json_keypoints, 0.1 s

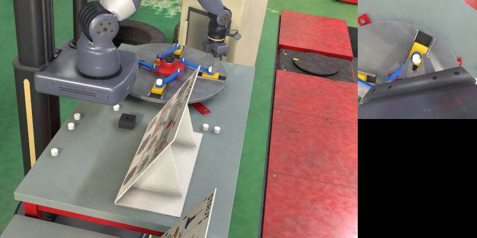R 426 293 94, -1 1 -100, 64 -77 -1, 30. Base. Camera 547 -1459 1011, -11 82 -56, 98 19 9
{"arm": {"points": [426.9, 291.9, 214.3, 410.1, 312.6, 94.7, 442.1, 274.3, 94.0]}, "base": [0.0, 0.0, 0.000]}

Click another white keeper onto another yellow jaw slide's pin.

{"arm": {"points": [426.6, 292.4, 214.6, 409.9, 312.7, 94.9, 441.9, 274.5, 94.3]}}
